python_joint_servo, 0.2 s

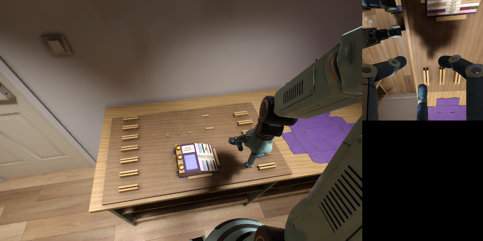R joints 18 9 139 1 28 15, 293 -96 185, -1 -1 -100, 83 -56 0, 60, tips 0 -38 146, 33 18 146, -33 19 147. Torso joints 319. Base. Head -9 52. Camera 43 199 765, 61 -9 -78, -15 -99 0
arm.servo_j([0.308, 0.156, 2.428, 0.024, 0.495, 0.267])
arm.gripper.move(0.060)
arm.move_thumb(0.000, -0.038, 0.146)
arm.move_index(0.033, 0.018, 0.146)
arm.move_middle(-0.033, 0.019, 0.147)
torso.move(0.319)
base.move(0.000, 0.000, 0.000)
head.move(-0.149, 0.900)

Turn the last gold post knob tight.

finish()
